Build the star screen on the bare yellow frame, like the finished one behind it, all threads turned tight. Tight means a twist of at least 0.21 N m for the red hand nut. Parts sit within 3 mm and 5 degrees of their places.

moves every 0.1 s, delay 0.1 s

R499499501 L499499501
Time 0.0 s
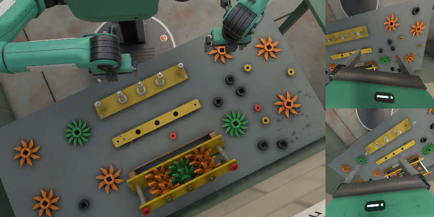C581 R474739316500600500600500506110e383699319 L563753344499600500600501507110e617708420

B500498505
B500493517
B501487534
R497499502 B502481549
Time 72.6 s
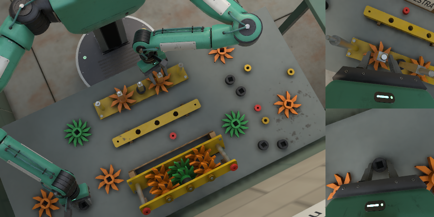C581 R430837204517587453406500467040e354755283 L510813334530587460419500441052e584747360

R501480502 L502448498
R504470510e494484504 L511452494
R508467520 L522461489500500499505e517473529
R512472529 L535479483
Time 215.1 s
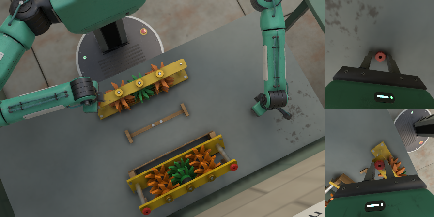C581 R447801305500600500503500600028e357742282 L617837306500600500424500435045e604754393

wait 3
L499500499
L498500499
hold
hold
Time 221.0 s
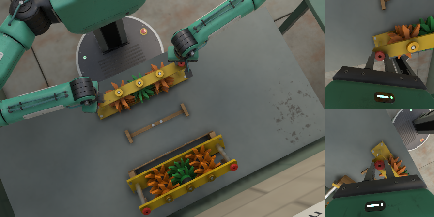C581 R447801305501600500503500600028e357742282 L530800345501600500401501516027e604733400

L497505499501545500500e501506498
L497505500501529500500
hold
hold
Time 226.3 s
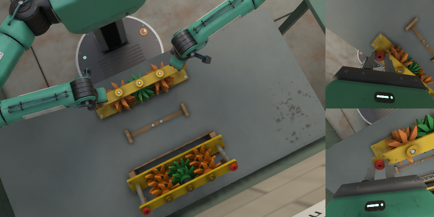C581 R447802305500600499599500510028e357741282 L530800345501600500437500423028e603730400

R499500502501560500500 L498501500501562500500
R499500502501559500500 L498501500501561501500e501504500
R499500501501556499500 L498501500501562501500
R500500501501536499500 L498501500501562500500
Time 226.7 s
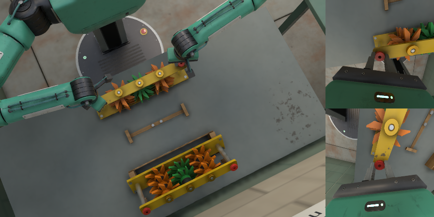C581 R446802305500600499565499424028e357739282 L530800345501600500401501512028e604733400

L498501500501558500500e501505499
R500500501 L497501500501536501500
L497501500500514501500
hold
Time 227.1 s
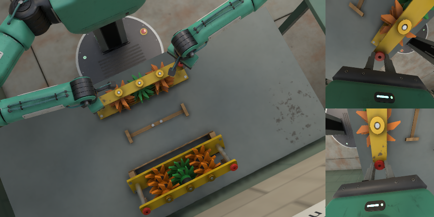C581 R446802305500600499555499416028e357739282 L530800345501600500422501562028e604735400

hold
R500500501501498500509 L497501500500499501509
R500500501500493500500 L497501500500494501500
R500500501500473500500e500498500 L499501500500473501500
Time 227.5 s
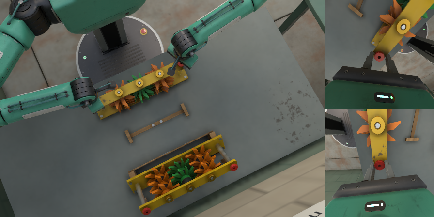C581 R446802305500600499558500419037e357739282 L530800345500600500420501560037e604735400

R501501499500451500500 L501501499500451500500e499495500
R501501498500441500500 L501500499500441500500
R500501498500439500500 L500500499500440500500e499495500
R500501499500439500500 L500501499500439500500
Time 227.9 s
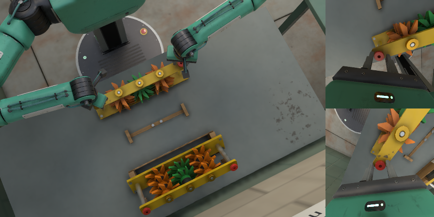C581 R446802305500600500599500484037e357740282 L530800345500600500401500485037e604733400

R500501499500439500500e500501500 L500501499499439500500e499493501
R500501499500439500500 L501501499499438500500
R500501499499439500500 L501500499499439500500e499492502
R500501499499439500500 L500501499500439501500
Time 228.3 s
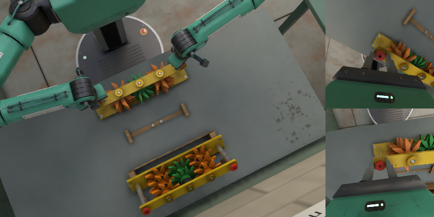C581 R446802305501600500574499567037e357742282 L530800345500600500450500414037e603731400

R500501499499439501500e502501499 L500500499500439501500
R500501499499439501500 L500501499500439500500e499494500
R500501499500439500500 L500501499500439500500
R500501499500439500500 L500501499500439500500e499494500
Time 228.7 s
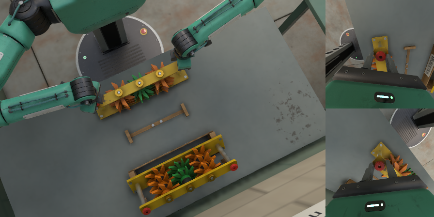C581 R446802305500600500494500600037e357743282 L530800345500600500536500407037e603728400

R500501499500439500500 L500501498500439500500
R501500499499439500500 L500500499500440500500e498492500
R500501499499439500500 L500500499500439500500
R500501499499439500500e501500500 L500500499499439500500e498492501
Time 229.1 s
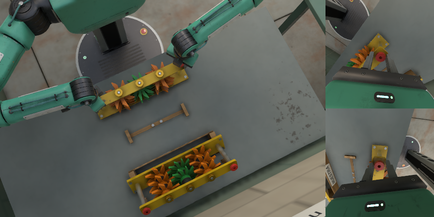C581 R446802305500600500418500557037e357745281 L530800345500600500595500470037e602726400

R500501499500439501500 L501501499499439500500
R500500499500439501500 L501501499500438500500e498492501
R501501499500439500500 L500501499500439501500
R500501499499439499500e499502500 L500500498499440500500e497492500
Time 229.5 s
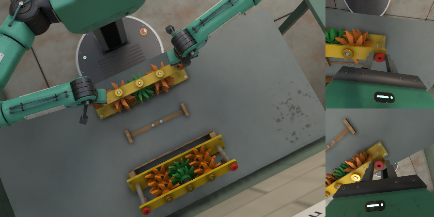C581 R446802305499600500404499472037e357746281 L530800345500600500583500556037e601723400

R500501499499443500489 L500501499499443500489
R500501499500466500500 L500501499500465500500
R501501498500493500500 L501501499500493501500
R500501498500525500500 L501501500500525500500e501501502
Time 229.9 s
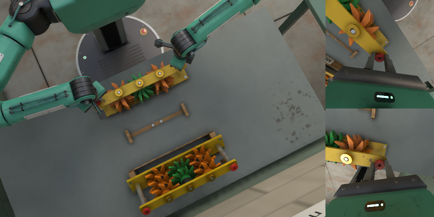C581 R446802306500600500430500429028e357746281 L530800345500600499545501589028e601722400

R500501498500549500500 L501501500501549500500
R500501498501560500497e500494501 L501501499501560500497
R500501498501562500500 L500501499501561500500e502506500
R499501498500562500500 L500501499501561499500
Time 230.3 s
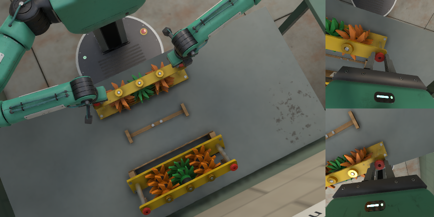C581 R447802306500600500400500498028e357744281 L530800345499600500595501531028e601724401

R499501498500562500500 L499501499501561499500
R498501498501563500500 L499501498500561500500e502506500
R498501498501562500500 L498501498500561500500
R498501498501563500500 L498501499501562500500
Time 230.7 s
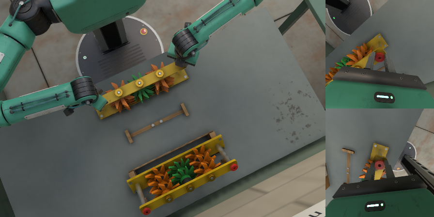C581 R447802306500600500436500577028e357744281 L531800345500600500584500446028e602727401

R497501498501563500500e499496501 L497501499501562500500e501506498
R497501499501562500500 L497501499501561500500
R497501500501562501500 L496501500501561500500e501505498
R498501500501562501500 L497501500501561500500e501504499
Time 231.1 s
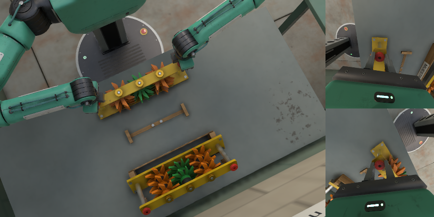C581 R447802305500600500521500598028e357743282 L531800345501600500509500400028e603729400

R499501500501562500500 L497501501501561501500
R499501500500562500500e499496500 L497501501501561501500
R499501500501562500500 L497501501501562500500
R499501500501561500500e499494501 L497501501501562500500e501504499
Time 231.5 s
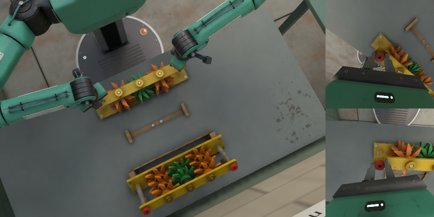C581 R447802305500600500590500544028e357742282 L530800345501600500428500431028e603732400

R499501500501561500500 L497501502501561500500
R499501500501561500500 L498501502501562500500e501505500
R499501500501561500500 L498501502502562500500
R499501500500562500500 L498501502502561500500e501505499
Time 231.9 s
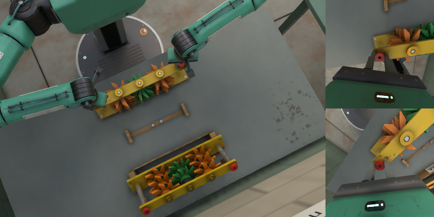C581 R447802305500600500590500457028e357740282 L530800345501600499401501513028e604734400

R499501500500557500500 L498501502502557500500
R499501500500536500500 L499501502501537500500
R499501500500514500500
hold
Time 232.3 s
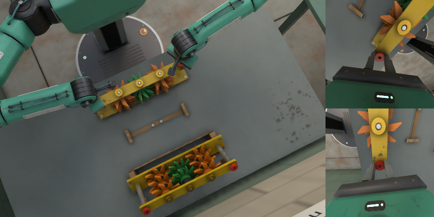C581 R447802305500600500555500416028e357739282 L530800345500600499422501563028e604735400

L499501502501500500500
hold
R500500500500500500500 L500500500500500500500
hold
hold
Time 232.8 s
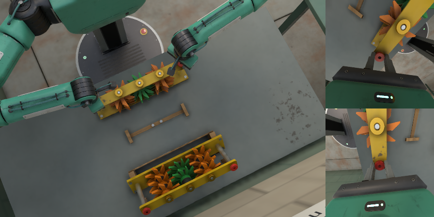C581 R447802305500600500554500416028e357739282 L530800345500600499423501563028e604736400

hold
R500501500500500500500 L500500500500500500500
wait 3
R500501500500499500509 L500501500500499500509
R499501500500498500500 L499501500501498500500
R499501499500492500500 L499500501501492500500
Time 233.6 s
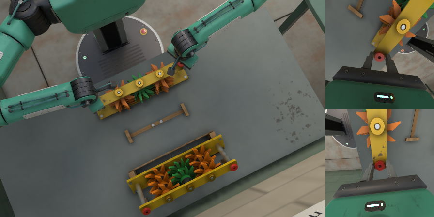C581 R447802305500600499555500416037e358739282 L530801345500600499422501563037e604736400

R500501498500472500500 L500500500501472500500
R500501498500452500500 L500501499500452500500e500497500
R500501499500441500500 L500501498500442500500
R500501499500439500500e499502500 L500501499500439500500e499494500
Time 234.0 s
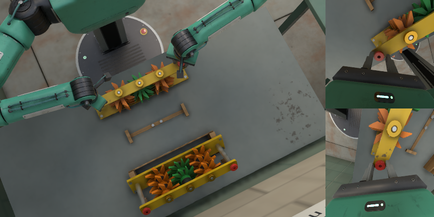C581 R446802305500600500593500463037e357741282 L530800345500600500400500508037e604735399

R500501499500440500500 L500501499499439500500
R500500499500439500500 L500501499499438500500e499493501
R500501499499438500500 L500501499500438500500
R501501499499439500500e501501499 L500500499500439500500e500494501
